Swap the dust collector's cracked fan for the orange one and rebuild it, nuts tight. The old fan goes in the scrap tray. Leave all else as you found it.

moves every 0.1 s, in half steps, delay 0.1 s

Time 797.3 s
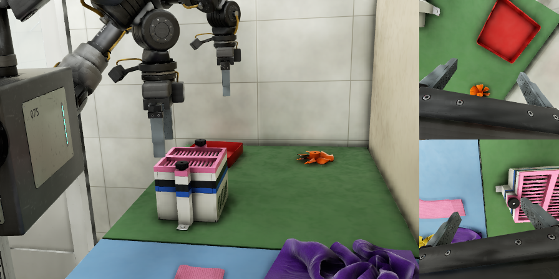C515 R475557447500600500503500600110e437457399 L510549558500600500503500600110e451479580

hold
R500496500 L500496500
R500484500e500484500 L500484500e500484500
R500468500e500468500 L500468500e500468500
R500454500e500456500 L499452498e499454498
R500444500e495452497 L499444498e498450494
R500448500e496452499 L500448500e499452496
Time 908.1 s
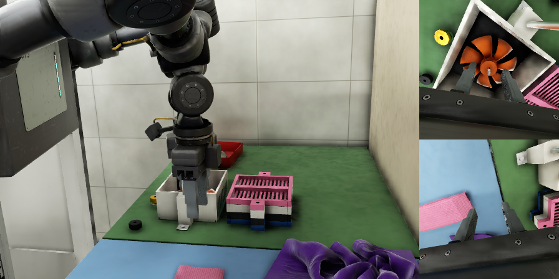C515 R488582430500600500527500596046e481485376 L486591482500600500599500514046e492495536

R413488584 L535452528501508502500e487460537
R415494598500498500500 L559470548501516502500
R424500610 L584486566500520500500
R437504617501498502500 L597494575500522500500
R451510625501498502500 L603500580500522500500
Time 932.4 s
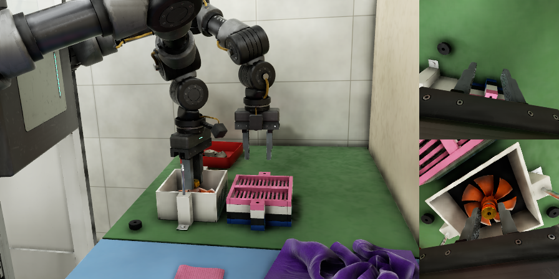C515 R486591482500600500475500403032e481486430 L527587514500600500598500479046e489491555

R500500500500372500500
R500498500500372500500e501502498
R500498500500372500500e501502498
R500500500500372500500e501502498
R500500500500372500500e501502498
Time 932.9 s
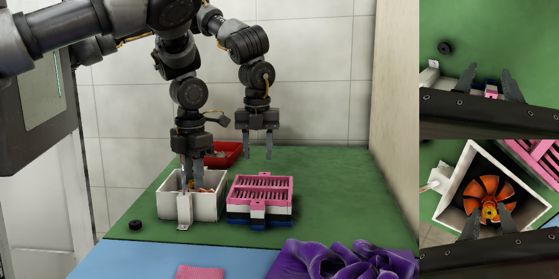C515 R486591482500600500567500426032e481486430 L527587514500600500598500479046e489491555

R500500500500372500500
R500500500500372500500e500498500
R500500500500372500500
R500500500502372499500e503504495
R500500500500372500500e501504498
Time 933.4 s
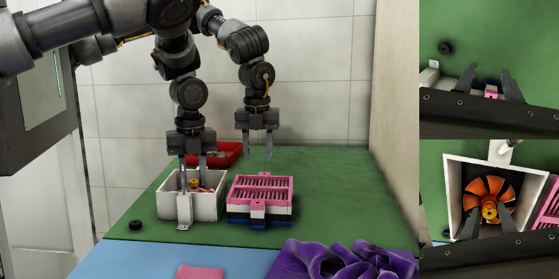C515 R486591482500600500596500528032e481486431 L527587514500600500598500479046e489491555

R500500500500372500500e503506495
R500500500500380500500
R500500500500422500500
R500500500500466500500
hold
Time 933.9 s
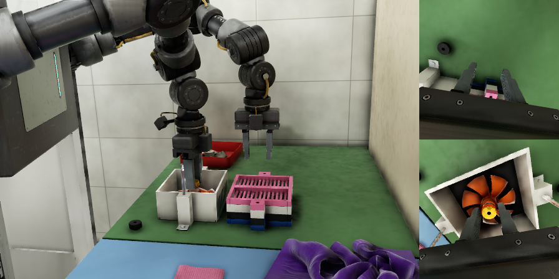C515 R486591482500600500530500595032e480485431 L527587514500600500598500479046e489491555

R499500498
hold
R500500500500506500468
R500500500500512500500
R500500500500540500500
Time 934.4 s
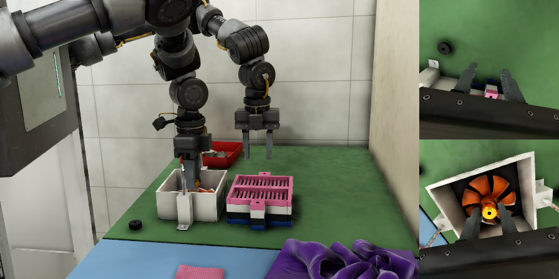C515 R486591482500600500528500596032e480485431 L527587514500600500598500479046e489491555

R500500500500582500500
R500500500500616500500
R500500500500628500500
R500500500500628500500
R500500500500628500500
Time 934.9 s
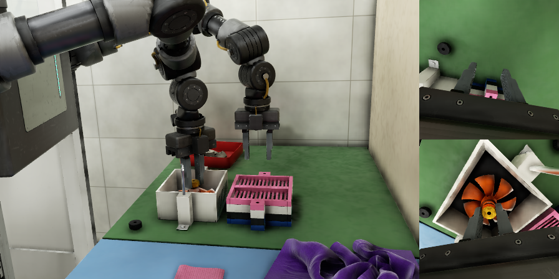C515 R486591482500600500584500554024e483490429 L527587514500600500598500479046e489491555

R500500500500628500500
R500500500500628500500
R500500500500628500500
R500500500502630499500e504510493
R500500500502628499500e500500500
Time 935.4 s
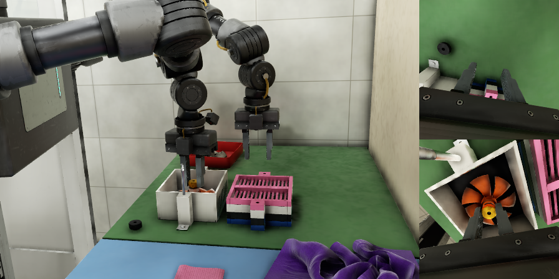C515 R486591482500600500586500449024e485498426 L527587514500600500598500479046e489491555

R500500500500628500500e500500500
R500500500501628502500e500502500
R500500500501630502500e500500500
R500500500500630500500e500498500
R500500500500628500500e500500500
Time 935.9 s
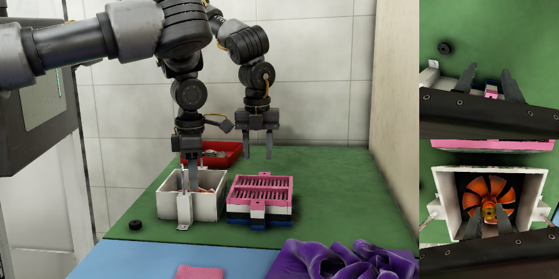C515 R486591482500600500493500400024e486498426 L527587514500600500598500479046e489491555

R500500500500626500500e500500500
R500500500500628500500e500500500
R500500500500630500500e500500500
R500500500500630500500e501506498
R500500500500628500500e500500500
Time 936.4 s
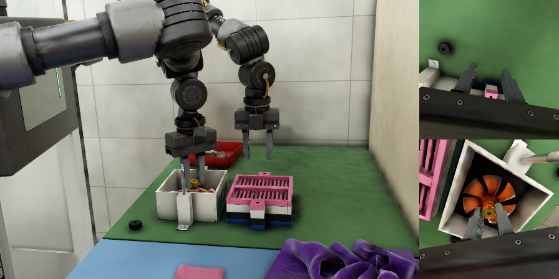C515 R486591482500600500407500462024e486498426 L527587514500600500598500479046e489491555

R500500500500628500500e501502498
R500500500500628500500e499496502
R500500500500628500500
R500500500500602500500e503510495
R500500500500556500500
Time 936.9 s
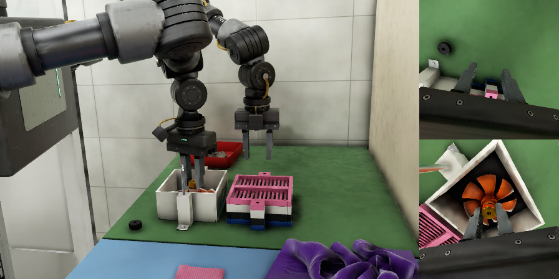C515 R486591482500600500425500566024e486499426 L527587514500600500598500479046e489491555

hold
hold
hold
R500500500500492500510
R500500500500478500509
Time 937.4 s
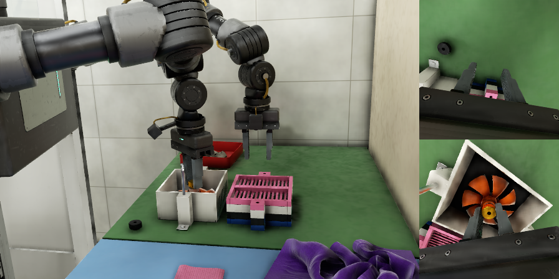C515 R486591482500600500443500582024e486500425 L527587514500600500598500479046e489491555

R500500500500438500500
R499500498500400500500e495474504
R499500498500378500500
R500498500500374500500
R498500501500374500500e489470513
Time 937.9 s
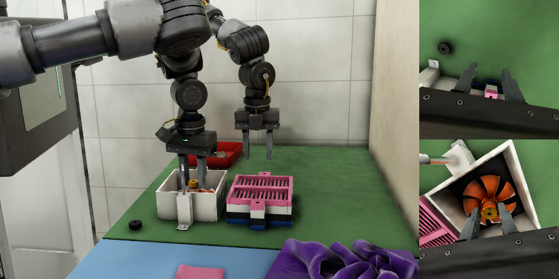C515 R486591482500600500403500525033e485495427 L527587514500600500598500479046e489491555

R500500500500374500500
R500500500500372500500
R500498500500374500500e487468514
R500498500500374500500
R500500500500374500500e492484508
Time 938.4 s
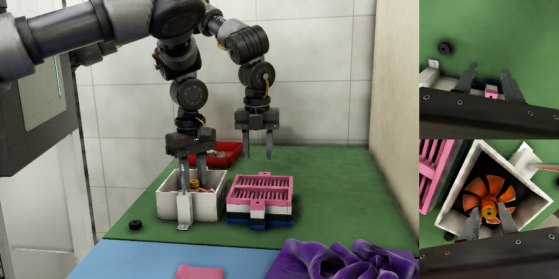C515 R486591482500600500426500433033e482489429 L527587514500600500598500479046e489491555

R500500500500374500500
R500500500500374500500e501502498
R500498500500374500500e503502495
R500500500500372500500e503506497
R500500500500374500500e501502498
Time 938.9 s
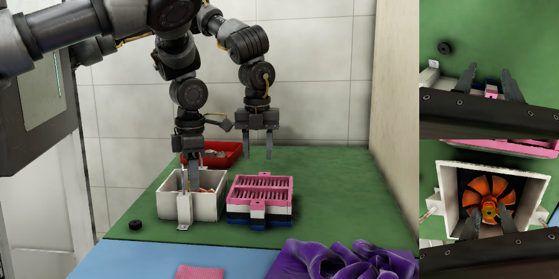C515 R486591482500600500525500403033e481487431 L527587514500600500598500479046e489491555

R500500500500374500500
R500500500500374500500e499498498
R500500500500374500500
R500500500500374500500e503504495
R500500500500374500500e503502495
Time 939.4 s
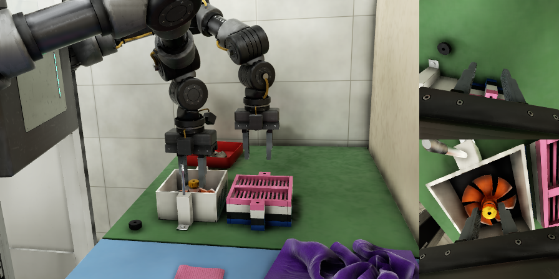C515 R486591482500600500598500479033e481486431 L527587514500600500598500479046e489491555

R500500500501374502500e503502495
R500500500500374500500e498494501
R500500500500374500500e500498500
R500500500500374500500
R500500500500374500500
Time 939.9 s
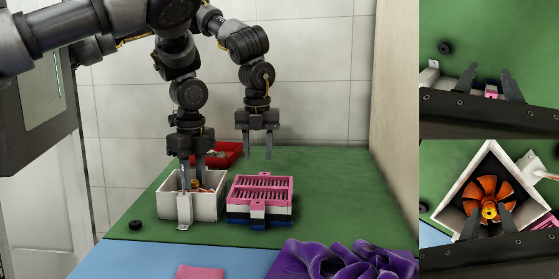C515 R486591482500600500555500583033e481485431 L527587514500600500598500479046e489491555

R500500500500380500500
R498500501500422500500
R500498500500466500500
R500500500
hold
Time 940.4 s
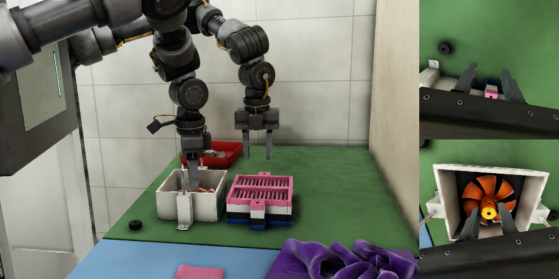C515 R486591482500600500490500600033e479482433 L527587514500600500598500479046e489491555

hold
R500500500500510500468
R498500499500524500500
R499500498500560500500
R498500501500594500500
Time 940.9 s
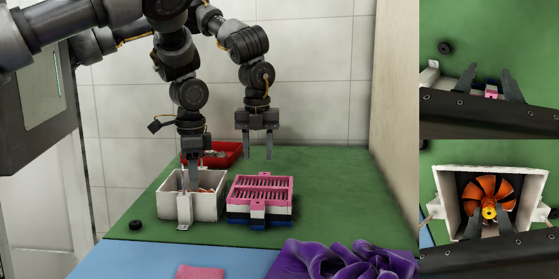C515 R486591482500600500497500600024e479482433 L527587514500600500598500479046e489491555

R498500501500616500500
R498500501500620500500
R500500500500620500500
R500500500500620500500
R500500500500622500500
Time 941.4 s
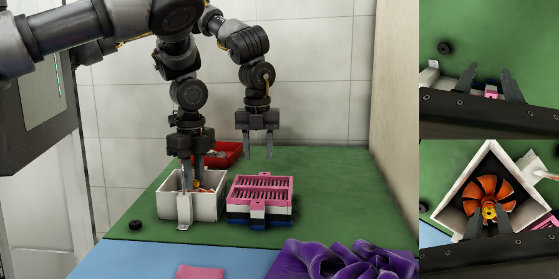C515 R486591482500600500578500562024e482489429 L527587514500600500598500479046e489491555

R500500500500622500500
R500500500500620500500
R500500500500620500500
R500500500500620500500e506522492
R500500500500620500500
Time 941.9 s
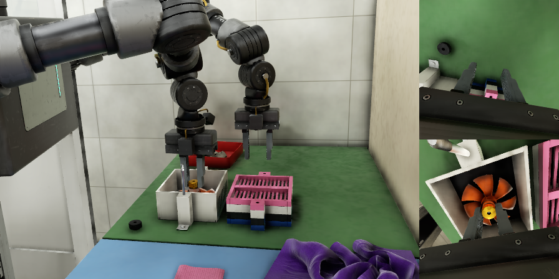C515 R486591482500600500593500463024e485497426 L527587514500600500598500479046e489491555

R500500500500620500500e500502500
R500500500500620500500
R500500500500620500500e499496502
R500500500500620500500
R500500500499622498500e499492498
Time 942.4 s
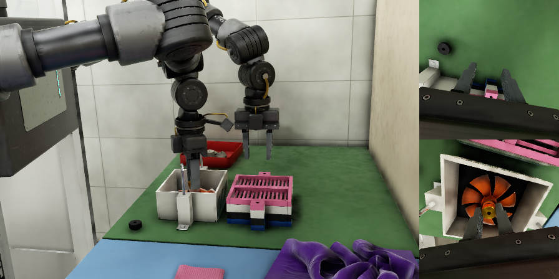C515 R486591482500600500515500401024e486499426 L527587514500600500598500479046e489491555

R500500500500622500500e500500500
R499500498500622500500e499496502
R500500500500622500500e500500500
R500500500500624500500e499496502
R500500500500624500500e500498500
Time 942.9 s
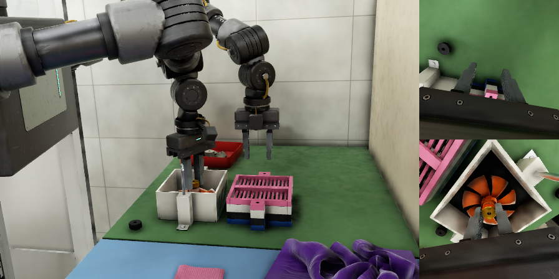C515 R486591482500600500422500437024e486499426 L527587514500600500598500479046e489491555

R499500498500624500500e501504498
R500500500500614500500e500500500
R500500500500578500500
hold
hold
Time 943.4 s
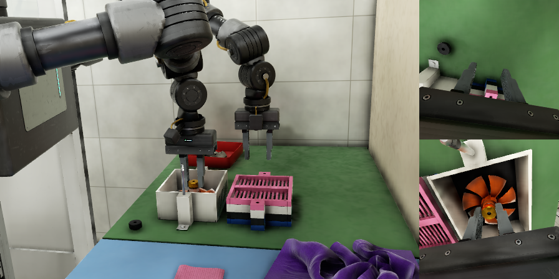C515 R486591482500600500403500525024e486498426 L527587514500600500598500479046e489491555

hold
R500500500500502500522
R500496500 L499498498
R500480500 L500492485
R501462498500492500500 L502486468
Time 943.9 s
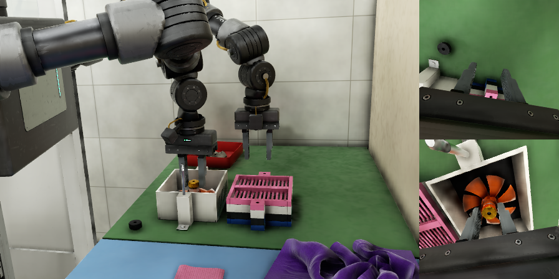C515 R486591482500600500404500528045e486498426 L527587514500600500598500480046e489491554

R513458486500456500500e494454485 L506492438
R526466472500414500500e494450477 L506504417
R537480463500390500500e495456472 L506510417
R543488459501384502500e495462472 L506510438
R547494458500380500500 L503506466500502500500
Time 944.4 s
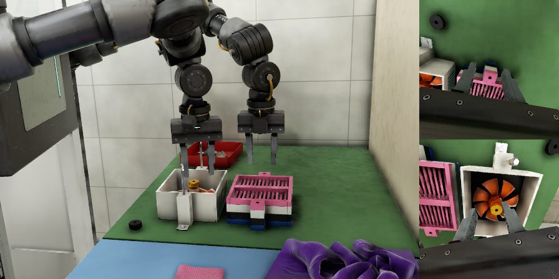C515 R490583477500600500402500480046e484489422 L528586499500600500598500479046e491492542

R545496461500380500500
R545498459500380500500
R545498459500380500500e492472486
R546500456500378500500e491470490
R547502458500380500500
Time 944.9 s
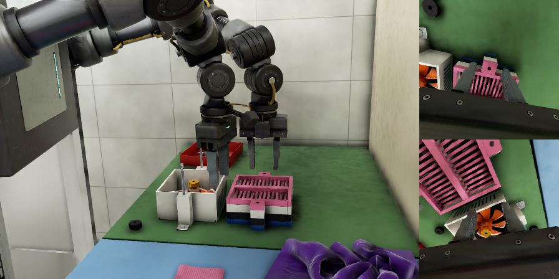C515 R502582467500600500468500405046e483482416 L529587495500600500598500479046e492493538

R545504459500380500500e500492484
R545506459499378498500e506508476
R545508459502380499500e510518470
R544512457500382500500e510522470
R537518463500390500500e512530476
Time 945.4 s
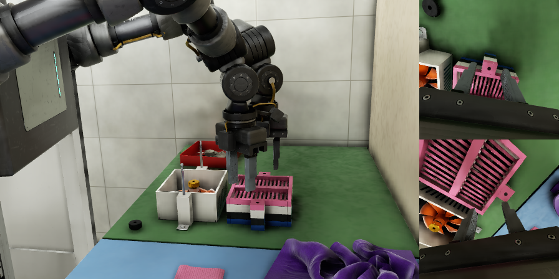C515 R513583457500600500565500424046e483481411 L529587495500600500598500479046e492493538

R528522474500408500500e512532482
R517514487500444500500
R505506495499476498500
hold
hold
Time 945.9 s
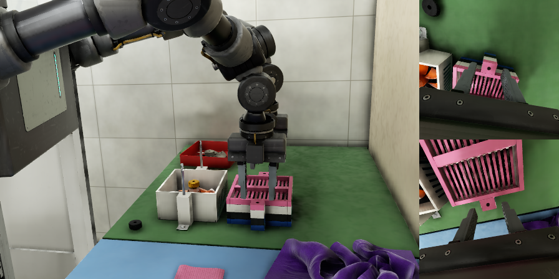C515 R519587451500600500598500479046e485486408 L529587495500600500598500479046e492493538

hold
R501520502 L502520499
R501540504 L502540499
R501562504e516560498 L500562500
R501568502 L500570500
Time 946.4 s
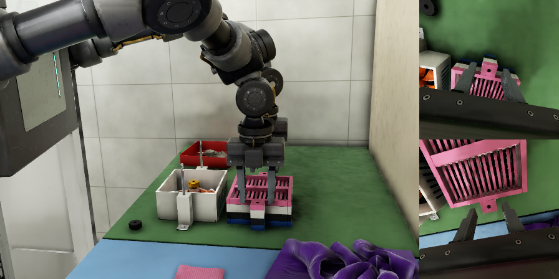C515 R519591451500600500598500479046e486488408 L529591495500600500598500479046e492496538

R499562498501502502500 L499562498
R500544500 L499544498
R500524500 L500522500
R498510501
L500502500
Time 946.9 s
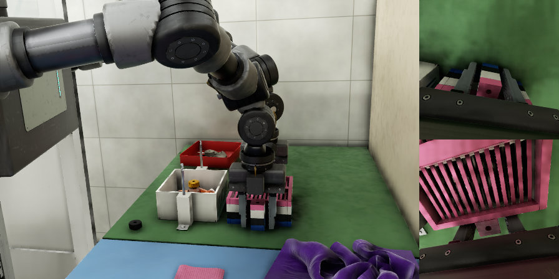C515 R519604451499600500598501478046e489500409 L529604495500600500598500479046e494505536

hold
R500500500500500500460 L500500500500500500460
R500500500500500500460 L501498502500500500460
R500500500500500500460 L501498502500500500460
R500500500500500500460 L500500500500500500467
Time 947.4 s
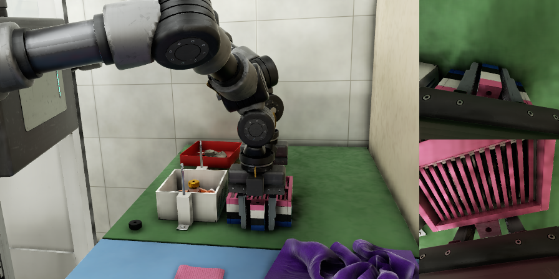C515 R519604451499600500598501478043e489500409 L529604495500600500598500479033e494505536

R500498500500500500471
hold
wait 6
R501480502 L498482501
R499460502 L498462501
R496432501 L496434499e491446507
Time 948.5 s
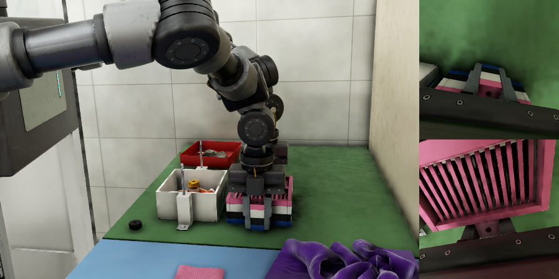C515 R519603451499600500598501478028e489499409 L529603495500600500598500479028e494504537

R492414502 L492414500
R488398503 L488398501
R481392505 L480392503
R469392508 L469394507
R456396512500500500500 L455398510
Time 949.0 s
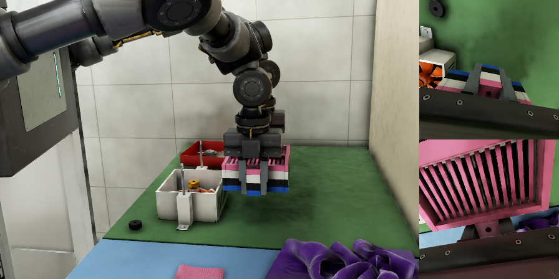C515 R517582452500600500598500478028e485484406 L527582495500600500598500479028e490489540

R438408515 L437410513
R422426519 L420428518e468442548
R407452523 L406454522
R399474526 L397476524
R401498525e490482503 L399500524
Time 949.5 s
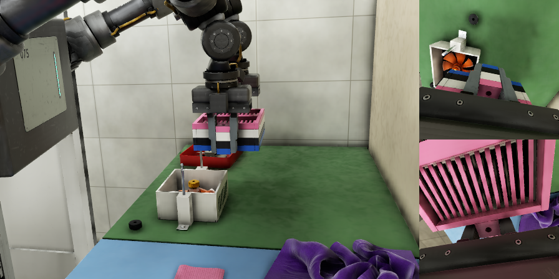C515 R501562455500600500598500478028e478469402 L511562499501600500598499479028e483474552

R411514524 L408516521501500502500
R434524518 L433526514
R459526511 L458526507
R481518505 L482518501
L494508500
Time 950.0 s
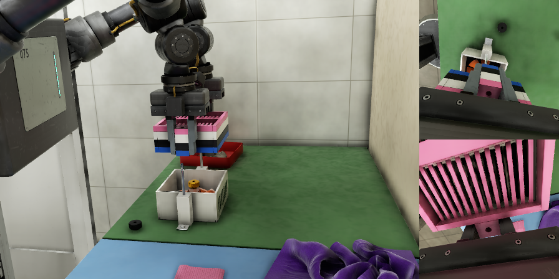C515 R482565460500600500598500478028e478469404 L491565504500600500598500479028e481475561

hold
hold
R501506502 L498508499
R501514502 L498516499
R501522502 L498524499
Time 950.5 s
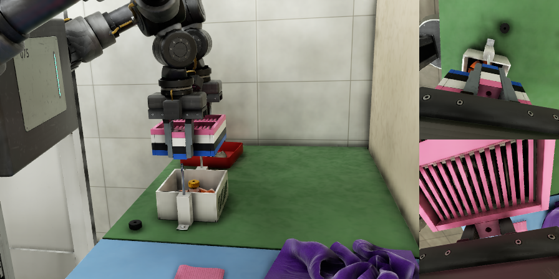C515 R481567460500600500598500478028e479470405 L491567504500600500598500479028e482477561

R501522502 L499524498
R501516502 L499518498
hold
L498500499
Le498492494
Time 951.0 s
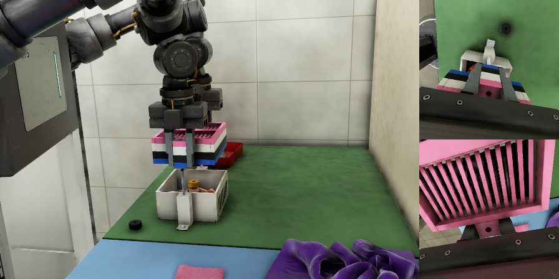C515 R481571460500600500598500478028e480473405 L491571504500600500598500479028e483480561

hold
hold
hold
R501506502 L499506498
R501512502 L499514498
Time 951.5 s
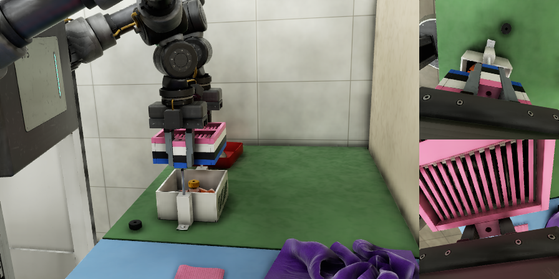C515 R481571460500600500598500478028e480473405 L491571504500600500598500479028e483479561

R501516502 L499518498
R502514501 L499516498
R501510502 L499510498
hold
hold
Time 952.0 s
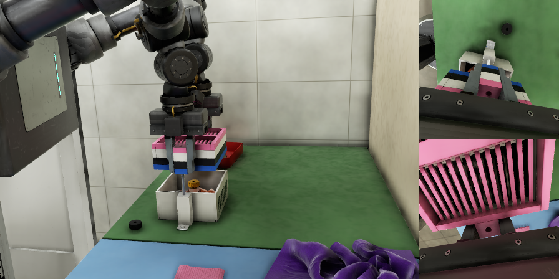C515 R481574460500600500598500478028e481475406 L491575504500600500598500479028e484481560

R501498502
hold
R501502502 L498504499
R501508502 L498510499
R501514502 L499516498
R501516502 L499518498
R501512502 L499514498
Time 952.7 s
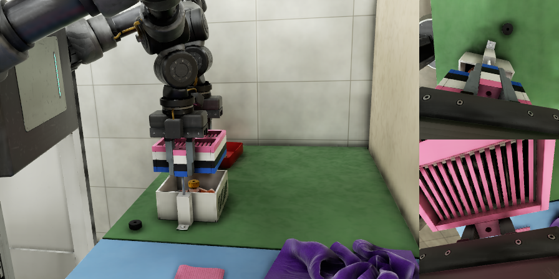C515 R481576460500600500598500478028e482477406 L491577504500600500598500479028e485483560

R501506502
hold
hold
R501506502 L498508499
R501514502 L499516498
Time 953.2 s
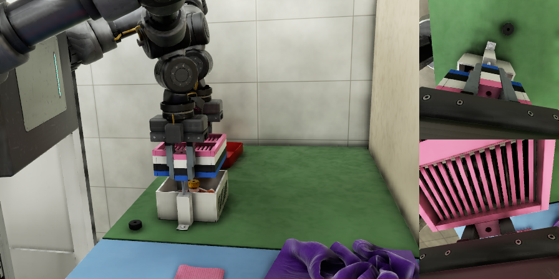C515 R481578460500600500598500478028e482478406 L491578504500600500598500479028e485484560

R502520501 L499522498
R501518502 L499520498
R501512502 L498512499
hold
hold
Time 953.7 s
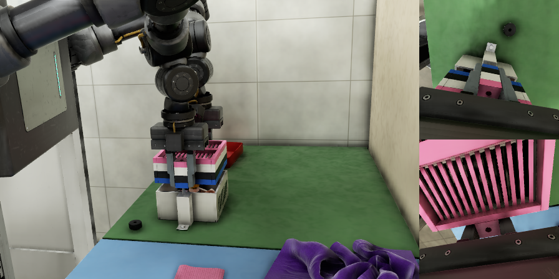C515 R481582460500600500598500479028e484481407 L490582504500600500598500479028e486487559

R501498502500500500500 L499500498
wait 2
R501508502 L499508498
R501518502 L499518498
R501522502 L499524498
R501520502 L499522498
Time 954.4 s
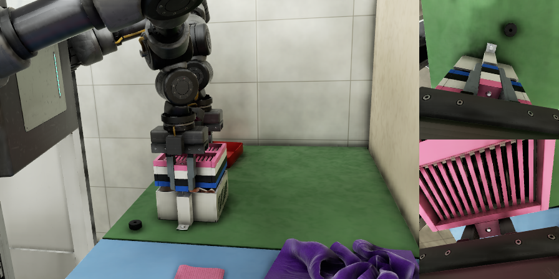C515 R481584460500600500598500479028e484483407 L490585504500600500598500479028e487489559

R501512502 L500514500
hold
hold
R501500502500500500516 L498502499500500500516
hold
hold
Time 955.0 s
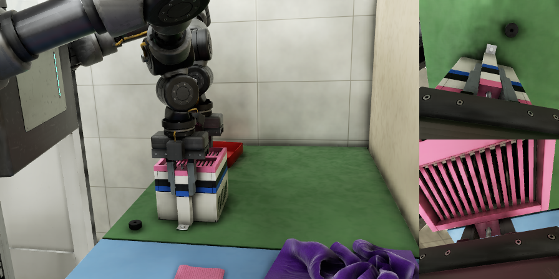C515 R481587460500600500598500479028e485485408 L491587504500600500598500479028e487491559

L500502500
R500496500 L501498502
R500478500 L501482502e494480500
R500456500 L500462500
R499428498500498500500e478442487 L500440500
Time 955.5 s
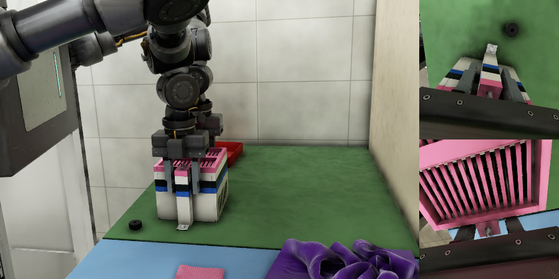C515 R481585461500600500598500479044e485484408 L490586504500600500598500479044e487490559

R495412495500490500500e471430483 L501428502
R475420484500460500500e468432475 L507434511500496500500
R451442472500426500500e471442471 L514450519500492500500
R426474471500400500500 L525480532500488500500
R405502480500386500500 L535506546500484500500
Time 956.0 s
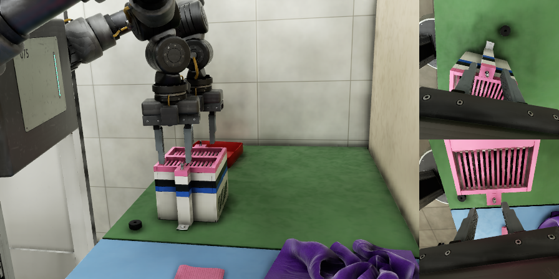C515 R475567457500600500599500513044e477467402 L492570506500600500598500483044e481479564

R408540496498380501500 L538538554501480502500
R423568513498380501500 L538560554500478500500
R447592517499380502500e530568571 L531578543500478500500
R466600513501386502500e530582562 L522582527500478500500
R484586509501408502500 L512570513502482499500
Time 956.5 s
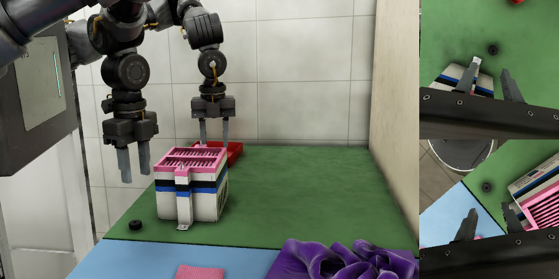C515 R457578457500600500548500588044e480474412 L500581518500600500600500498044e482487571

R492562502500434500500 L505552503501488498500
R498532501502464499500 L498528501499494498500
hold
R498502501500498500500
hold
